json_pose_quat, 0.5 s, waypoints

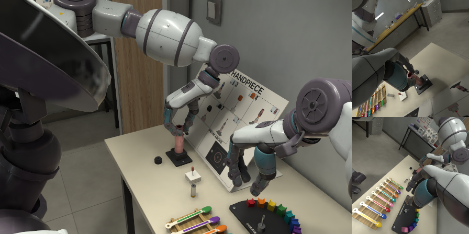R 544 -65 196, 1 0 -100, 0 100 0, 17, tips 21 39 153, 34 77 155, 9 77 154. L 611 280 117, -1 0 -100, 96 -27 -1, 10, tips 26 -43 152, 35 -79 155, 8 -67 151. Camera 155 -376 628, 48 72 -51, 84 -55 1
{"right": {"position": [0.544, -0.065, 0.196], "rotation": [0.003, -0.002, 1.000, -0.002], "gripper": 0.017, "thumb": [0.021, 0.039, 0.153], "index": [0.034, 0.077, 0.155], "middle": [0.009, 0.077, 0.154]}, "left": {"position": [0.611, 0.280, 0.117], "rotation": [0.002, -0.797, -0.603, 0.005], "gripper": 0.010, "thumb": [0.026, -0.043, 0.152], "index": [0.035, -0.079, 0.155], "middle": [0.008, -0.067, 0.151]}}

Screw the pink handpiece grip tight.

{"right": {"position": [0.543, -0.064, 0.196], "rotation": [0.004, -0.002, 1.000, -0.003], "index": [0.034, 0.078, 0.155], "middle": [0.009, 0.078, 0.154]}, "left": {"position": [0.609, 0.284, 0.118], "rotation": [0.004, -0.866, -0.500, 0.005], "gripper": 0.000, "thumb": [0.024, -0.072, 0.141], "index": [0.031, -0.058, 0.148], "middle": [0.008, -0.059, 0.148]}}
